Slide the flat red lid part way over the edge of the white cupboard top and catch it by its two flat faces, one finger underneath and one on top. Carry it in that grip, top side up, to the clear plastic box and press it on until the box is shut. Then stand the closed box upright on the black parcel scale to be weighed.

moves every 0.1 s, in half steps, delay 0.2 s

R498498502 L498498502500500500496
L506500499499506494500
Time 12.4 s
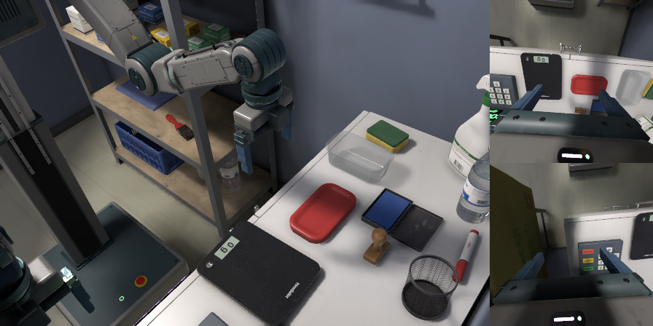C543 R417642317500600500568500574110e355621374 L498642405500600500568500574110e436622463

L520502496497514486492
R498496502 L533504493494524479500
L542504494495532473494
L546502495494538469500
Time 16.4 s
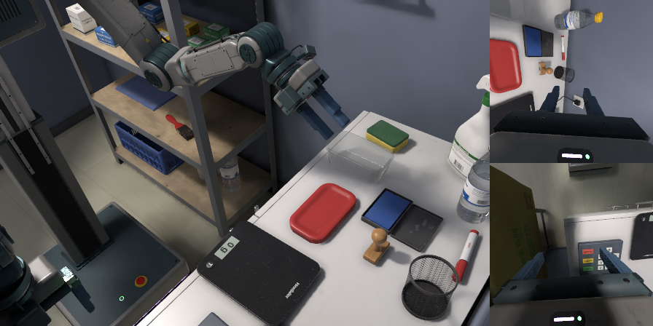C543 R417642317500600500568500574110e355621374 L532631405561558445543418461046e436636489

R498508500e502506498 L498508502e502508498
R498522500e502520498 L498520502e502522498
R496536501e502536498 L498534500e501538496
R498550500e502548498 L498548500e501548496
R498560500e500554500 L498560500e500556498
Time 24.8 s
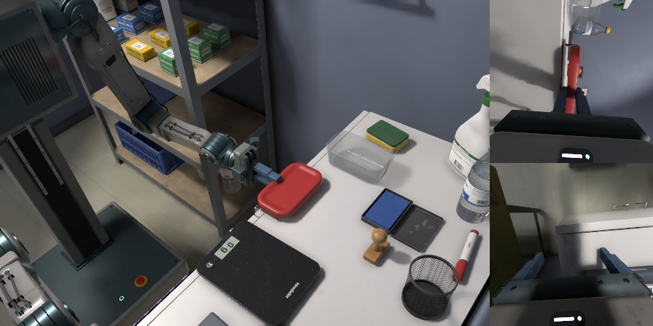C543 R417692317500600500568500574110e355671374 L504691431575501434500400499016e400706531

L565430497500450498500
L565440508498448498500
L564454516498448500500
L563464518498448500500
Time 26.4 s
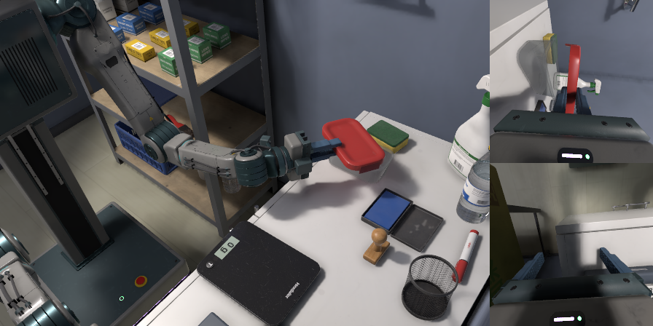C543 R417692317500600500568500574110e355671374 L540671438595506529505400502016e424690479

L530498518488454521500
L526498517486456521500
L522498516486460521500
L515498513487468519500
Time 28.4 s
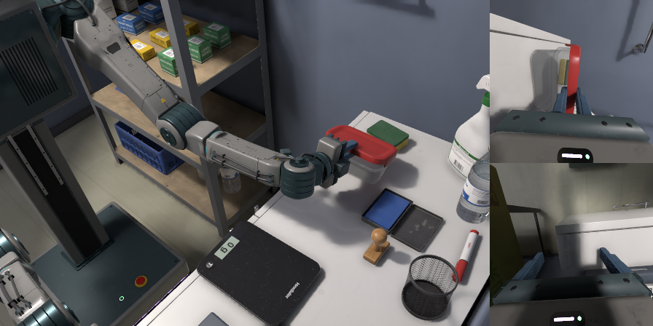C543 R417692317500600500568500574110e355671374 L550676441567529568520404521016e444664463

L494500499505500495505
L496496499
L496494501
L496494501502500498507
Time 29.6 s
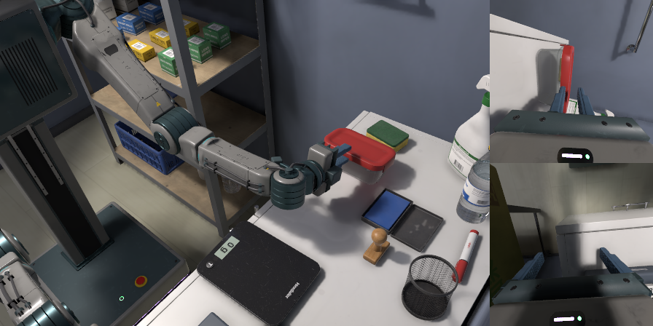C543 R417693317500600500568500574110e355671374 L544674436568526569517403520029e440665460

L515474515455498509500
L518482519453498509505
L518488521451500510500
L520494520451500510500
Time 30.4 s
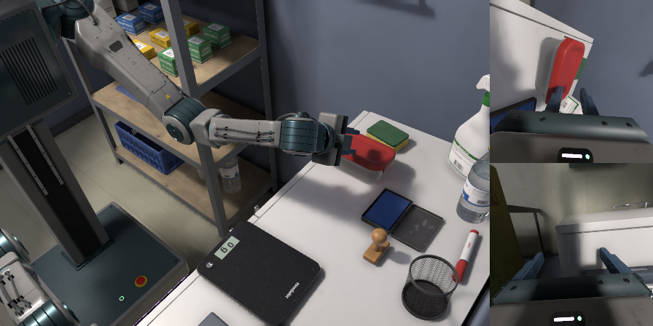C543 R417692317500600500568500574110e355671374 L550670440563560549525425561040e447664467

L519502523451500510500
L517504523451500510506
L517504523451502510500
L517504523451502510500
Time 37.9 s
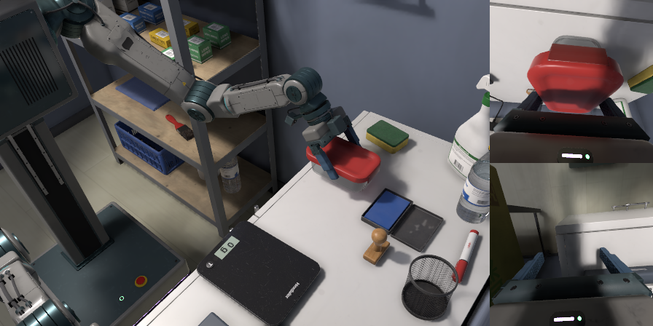C543 R417692317500600500568500574110e355671374 L543681429544580460567500574097e453675502

L404480376
L404482376498498498500
L402482377498498498500
L402486377498496500500
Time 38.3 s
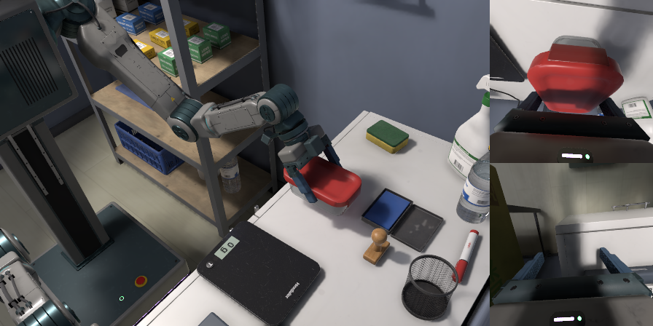C543 R417692317500600500568500574110e355671374 L528678410545580460567500575097e444678485

L402488377500496500500
L403492379
L401500379500498500500
L402508385500498500500
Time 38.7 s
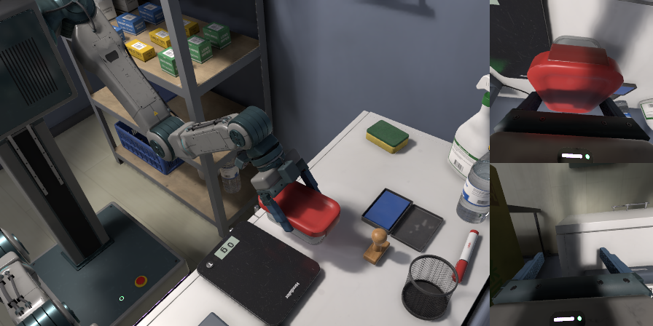C543 R417692317500600500568500574110e355671374 L515677393545580460565500576097e433679468

L408516396
L422518414500498500500
L448514443
hold
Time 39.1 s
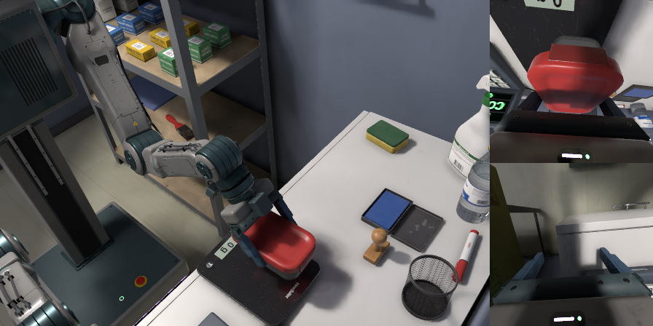C543 R417693317500600500568500574110e355671374 L499678373546580461564500577097e419676454

hold
L496498499
hold
hold
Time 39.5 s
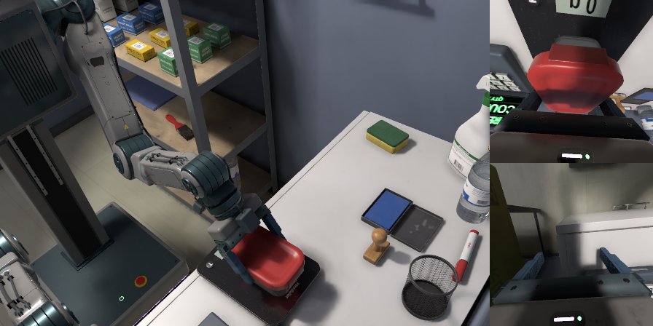C543 R417693317500600500568500574110e355671374 L494680367546580462564500577097e413675449

hold
hold
L498502502
L498508502
L498514502
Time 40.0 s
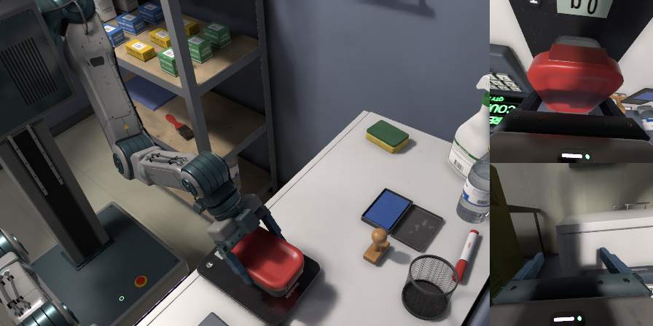C543 R417693317500600500568500574110e355671374 L494680367546580462564500577097e413675449

L498514502
L499510504
hold
hold
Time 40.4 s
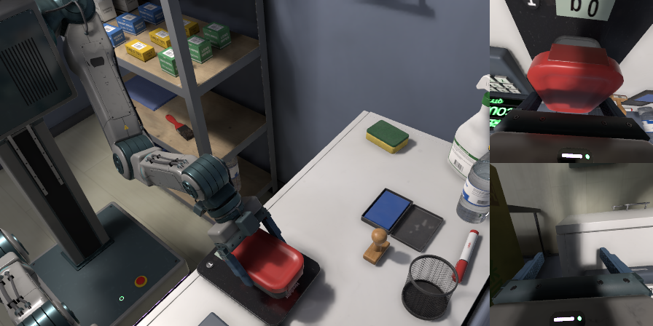C543 R417692317500600500568500574110e355671374 L494682367546580462564500577097e413676449

hold
hold
L500500502500500498513
hold
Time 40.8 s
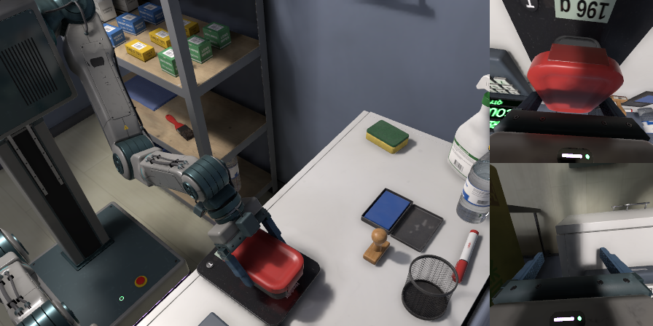C543 R417692317500600500568500574110e355671374 L494683367546580462564500577097e413676450

hold
hold
hold
hold
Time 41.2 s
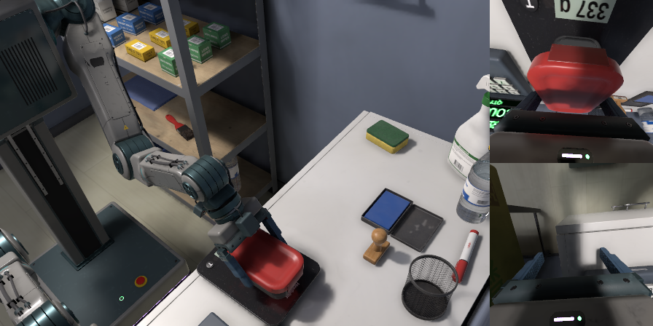C543 R417692317500600500568500574110e355671374 L494683367546580462564500577110e413676450

L489480508
L474454522
L463428540
L459410561
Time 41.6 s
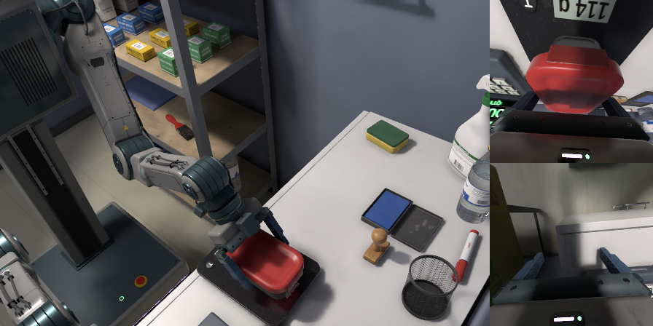C543 R417692317500600500568500574110e355671374 L494683367547580461564500577110e412677450

L471406581
L491410600
L507422607
L514434603
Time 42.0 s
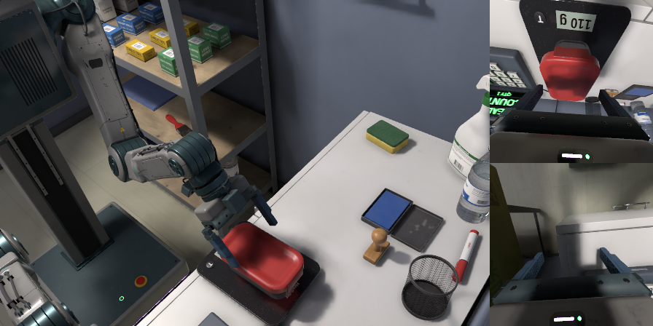C543 R417692317500600500568500574110e355671374 L488671375547579461564500577110e409678450

L514450579
L508468549
hold
hold
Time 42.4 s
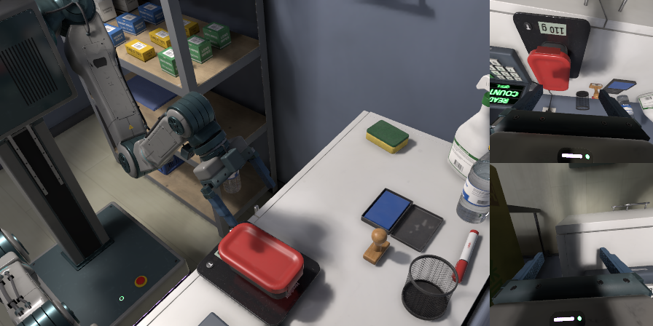C543 R417692317500600500568500574110e355671374 L489661389547579461564500577110e415680455

hold
hold
hold
hold
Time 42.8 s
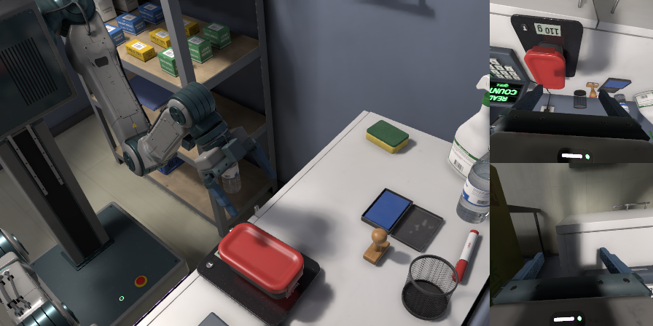C543 R417692317500600500568500574110e355671374 L490659393547580461564500577110e417680456

hold
L500498502
hold
L501498504
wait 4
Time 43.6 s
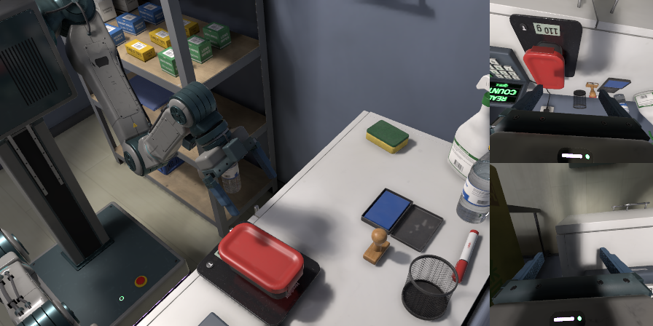C543 R417692317500600500568500574110e355671374 L491659393547580461564500577110e417680456

hold
hold
hold
hold
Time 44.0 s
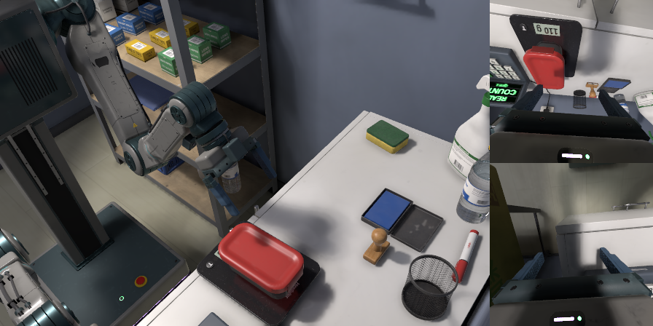C543 R417692317500600500568500574110e355671374 L491659393547580461564500577110e417680456

hold
hold
hold
hold
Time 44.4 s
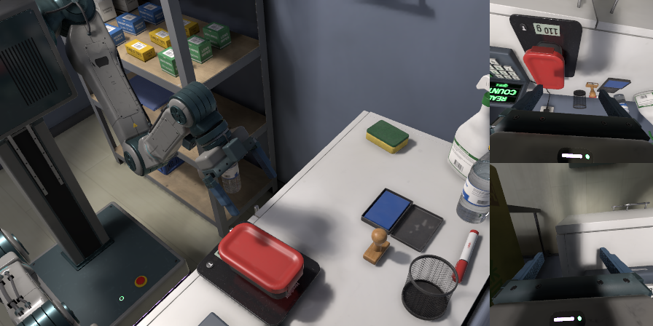C543 R417692317500600500568500574110e355671374 L491659393547580461564500577110e417680456

done
